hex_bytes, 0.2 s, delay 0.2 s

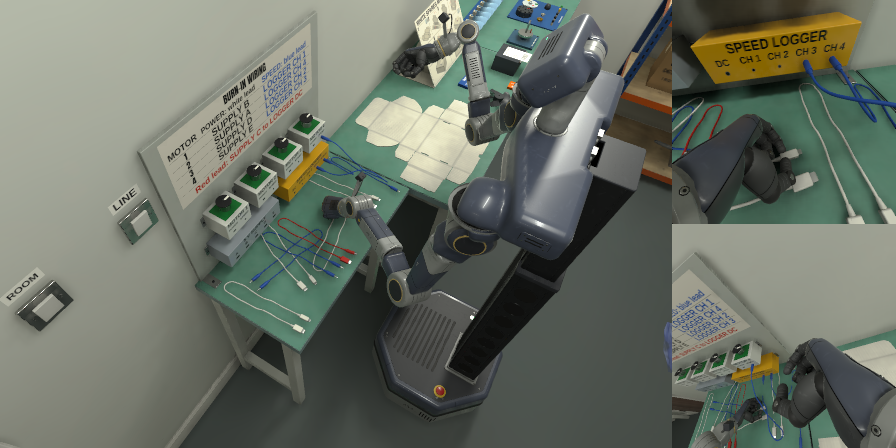R 227 844 1196, -54 48 -69, -67 26 70, 6, tips 17 32 106, 18 63 108, 6 43 74, -10 40 66, -21 39 60. L 40 1214 950, 23 88 42, 94 -9 -32, 1, tips 19 -34 106, 18 -58 108, 7 -43 69, -10 -40 61, -21 -40 55. Base. Camera 1216, 2 81 59, 100 -2 0

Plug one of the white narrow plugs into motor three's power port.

800800800800800800EDF8008008008008008008008008008008008008008008007DE801827800800800FFE80080080080C8008038007F38018008008008017F67F1800800800
